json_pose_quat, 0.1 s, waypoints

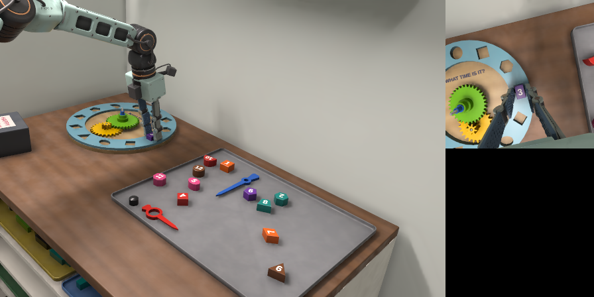R 738 112 44, 17 0 -99, -4 -100 0, 29. Base. Camera -129 -754 639, 72 51 -46, 61 -79 8
{"arm": {"position": [0.738, 0.112, 0.044], "rotation": [0.000, 0.996, -0.022, 0.086], "gripper": 0.029}, "base": [0.000, 0.000, 0.000]}

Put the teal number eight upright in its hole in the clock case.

{"arm": {"position": [0.734, 0.081, 0.073], "rotation": [0.003, 0.996, -0.022, 0.090]}, "base": [0.000, -0.001, 0.000]}
